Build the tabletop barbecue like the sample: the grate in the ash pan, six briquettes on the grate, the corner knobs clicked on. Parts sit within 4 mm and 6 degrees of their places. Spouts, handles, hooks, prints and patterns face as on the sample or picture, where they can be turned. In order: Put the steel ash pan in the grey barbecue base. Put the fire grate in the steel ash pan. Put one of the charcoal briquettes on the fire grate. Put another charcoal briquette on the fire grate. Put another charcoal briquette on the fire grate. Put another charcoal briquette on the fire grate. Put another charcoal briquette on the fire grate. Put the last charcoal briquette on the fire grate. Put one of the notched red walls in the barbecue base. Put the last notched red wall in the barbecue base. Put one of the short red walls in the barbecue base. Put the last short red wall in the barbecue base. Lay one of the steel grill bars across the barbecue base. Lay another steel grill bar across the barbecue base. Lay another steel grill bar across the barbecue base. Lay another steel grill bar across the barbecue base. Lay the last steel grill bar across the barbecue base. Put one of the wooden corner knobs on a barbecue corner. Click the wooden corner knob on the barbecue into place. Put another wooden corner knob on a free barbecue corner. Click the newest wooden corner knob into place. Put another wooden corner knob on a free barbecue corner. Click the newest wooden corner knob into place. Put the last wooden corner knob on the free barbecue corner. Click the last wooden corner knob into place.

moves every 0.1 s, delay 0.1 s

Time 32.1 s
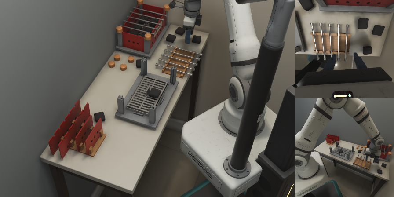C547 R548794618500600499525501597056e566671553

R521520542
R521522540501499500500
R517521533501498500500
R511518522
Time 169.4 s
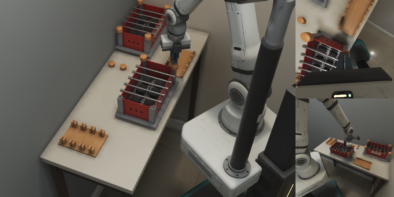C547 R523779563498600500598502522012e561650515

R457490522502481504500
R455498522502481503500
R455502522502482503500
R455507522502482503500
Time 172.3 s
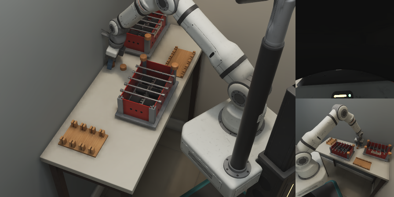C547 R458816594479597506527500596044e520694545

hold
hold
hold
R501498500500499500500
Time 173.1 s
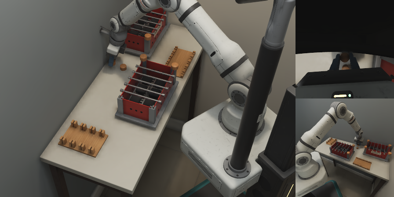C547 R459808590478597505522500598029e523687542

R509467460500489499500
R509469456499488499500
R509472454499488499500
R508474453499488499500
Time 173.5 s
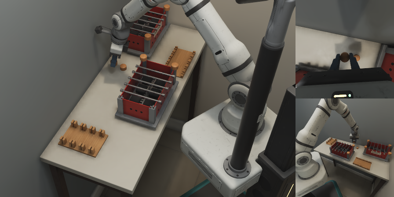C547 R463795572479598502505499600029e528672530

R508475452499488500500
R508476452500488500500
R508477452500488500500
R508478451499488500500
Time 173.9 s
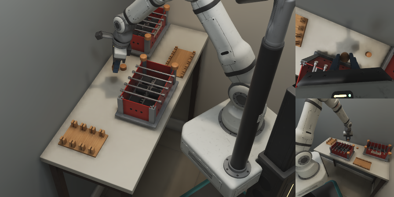C547 R466784552479598498487499599029e535661517

R508480451499488500500
R507481451499488500500
R507484450499488500500
R507487453499489500500
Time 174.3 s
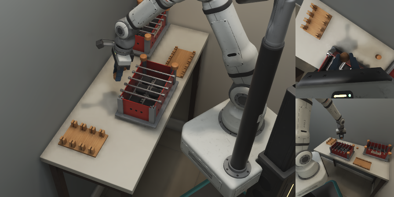C547 R470776530479598494469500595029e542654506

R506495463500491500500
R504502476500494500500
R501504488
hold
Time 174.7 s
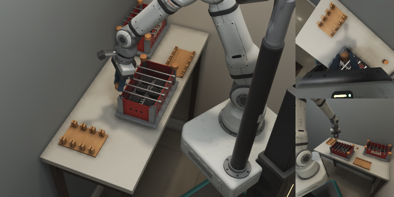C547 R471776518480598492461500592029e545652501

hold
hold
R500512500
R500523500
R500524500
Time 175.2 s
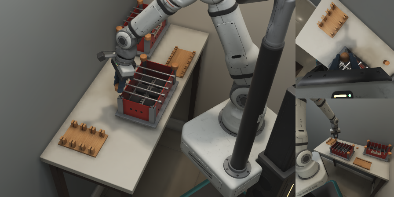C547 R471779518480598492461500592029e541654502

R500519500
R501515500
R500512500
R500507500
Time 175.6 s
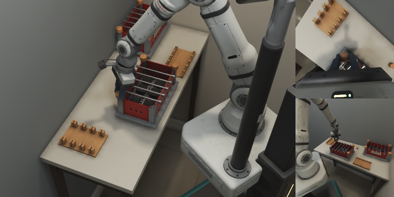C547 R471787518480598492461500592029e537657504

hold
R500501500
hold
R500501500499499500510
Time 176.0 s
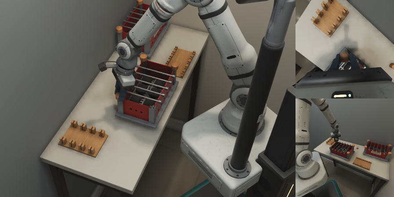C547 R471788518480598492461500592029e536657504

R500501500500499500509
R500501500500500500500
hold
R500499500
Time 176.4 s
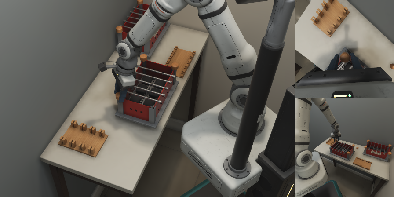C547 R471789518480598491460500592038e536657504

R501496500501500497500
R501494500503500494500
R501491500504500490500
R501489501505500488500
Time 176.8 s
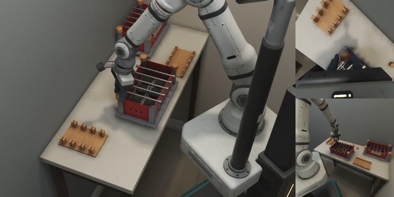C547 R472786518488599494460500592038e536657502

R500490501505500490500
R500493501504500493500
R500497500502500496500
hold
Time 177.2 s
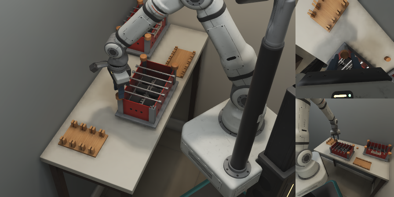C547 R472783519499600500460500592038e534657501

R500500500
hold
R500500500500500500462
hold
hold
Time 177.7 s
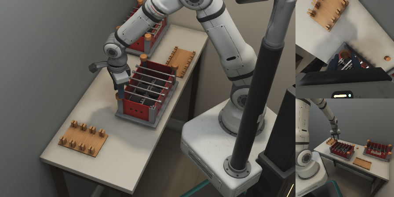C547 R472783519500600500460500592032e534657501

hold
hold
hold
hold
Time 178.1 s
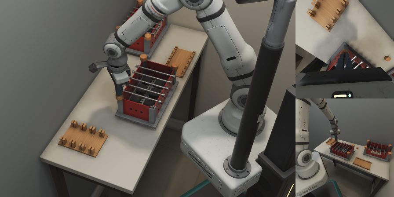C547 R472783519500600500460500592000e534657501

hold
hold
R500505500
R500510500
R500513500
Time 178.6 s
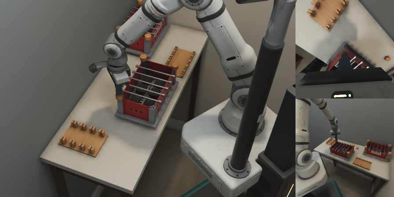C547 R472784519499600500460500592000e533658501

R500516500
R500517500
hold
hold
R500506500499500499540
